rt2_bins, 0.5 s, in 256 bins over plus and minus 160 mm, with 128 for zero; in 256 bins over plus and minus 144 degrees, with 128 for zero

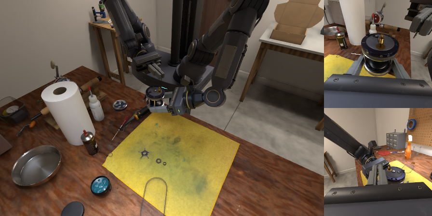R 390 182 219, 36 93 -9, 93 -36 0, 3. L 444 200 126, 30 -89 -34, -95 -32 0, 69. Base. Camera 863 514 594, -60 -41 -69, -56 83 0

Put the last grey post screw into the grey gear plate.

0 180 121 127 128 130 128 244 128 128 128 128 128 128 117 128 128 128
